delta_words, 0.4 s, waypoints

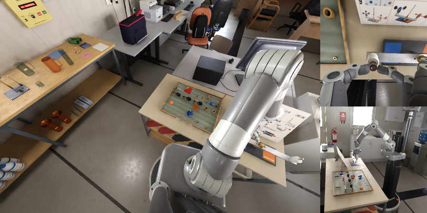R 593 779 287, 3 100 -1, 86 -3 -51, 17, tips 0 -21 158, 30 123 159, 0 19 159, -30 125 157. Base. Camera 925, 0 85 53, 100 0 0

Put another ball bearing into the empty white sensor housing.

R left 9 up 32 away 4 ccw 2 open 1t500500500i500502498m500501500r500500500 B500500500
